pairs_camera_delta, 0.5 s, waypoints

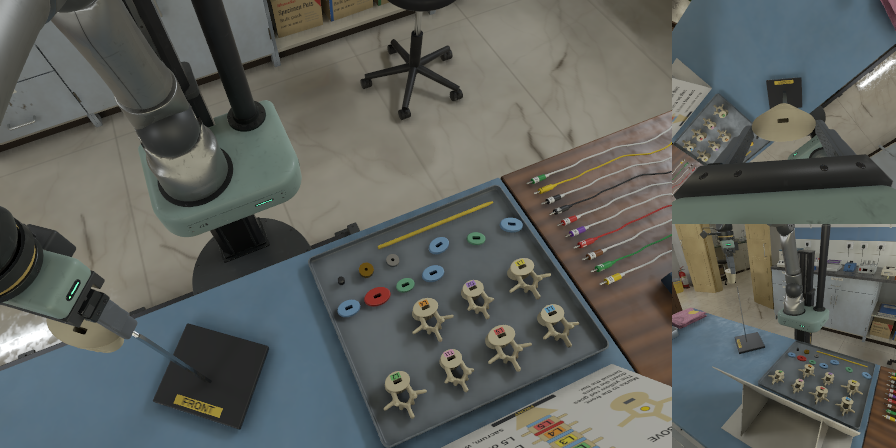R -264 94 505, 7 48 87, -96 -21 20, 89. Base. Camera 904, -7 -48 -87

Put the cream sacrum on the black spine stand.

position x=+7 y=-11 z=+32 rotation rx=+0.0 ry=+0.0 rz=-0.1 grip=-10 | base forward=+0 left=+0 turn_left=+0.0
